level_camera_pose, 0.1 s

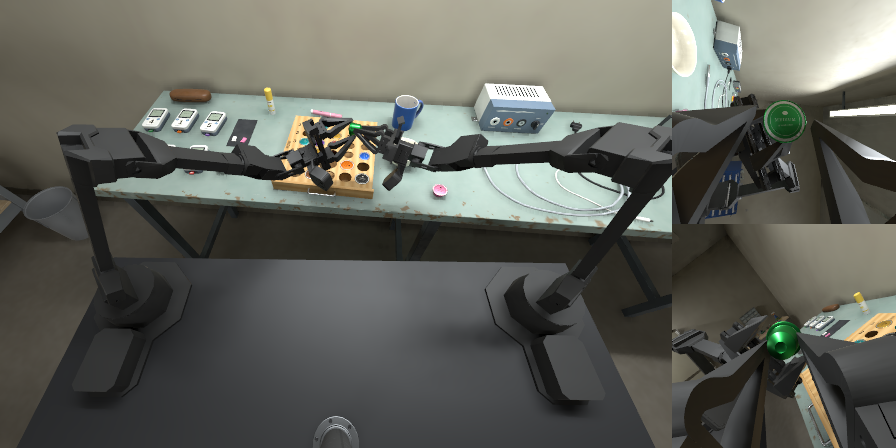R 57 432 552, -93 -11 36, 29 39 87, 27. L 35 431 554, 89 -23 40, -19 -97 -15, 53. Camera 1493, 0 84 55, 100 0 0
R514608388407489536529539587027 L509608389589477540481403485053

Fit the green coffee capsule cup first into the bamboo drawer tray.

R514608388407489536529539587022 L509608389589477540481403485045
